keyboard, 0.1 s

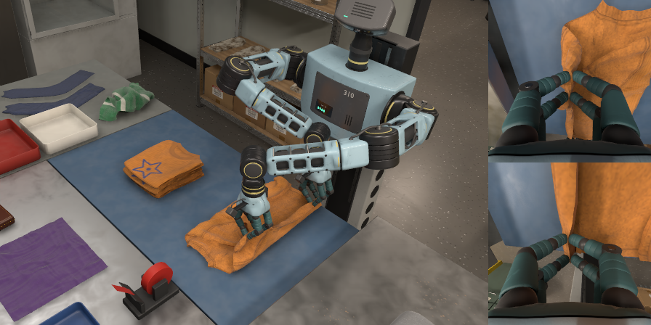R 288 953 1095, 12 98 -13, -70 18 70, 0, tips 19 -10 128, 19 6 127, -19 9 128, -19 -8 128. L 84 899 889, 7 100 -7, -70 10 70, 0, tips 19 10 129, 19 -6 128, -19 -8 129, -19 7 129. Base. Camera 994, 4 60 80, 100 -7 0

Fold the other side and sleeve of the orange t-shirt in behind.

R> a1 f1 L> a1 w2 x1
